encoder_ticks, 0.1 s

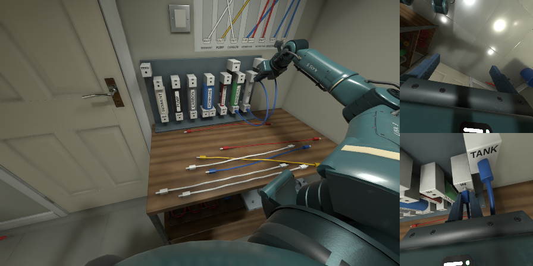R joints 109 84 -91 69 -98 60 5, 517 -682 262, 70 -25 -67, -34 -94 -1, 15. L joints 147 89 -121 125 -73 110 -142, 300 379 210, 0 -1 -100, 1 100 -1, 110. Torso joints 318. Base. Head -34 38. Camera 100 -48 459, 66 -44 -61, -56 -83 0
3290,2999,1015,2829,935,2730,2103,15,3718,3060,677,3469,1213,3305,436,110,318,0,0,2048,1662,2480

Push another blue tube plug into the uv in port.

3279,2977,1013,2792,948,2703,2089,0,3716,3055,675,3467,1214,3301,437,110,318,0,0,2048,1663,2479
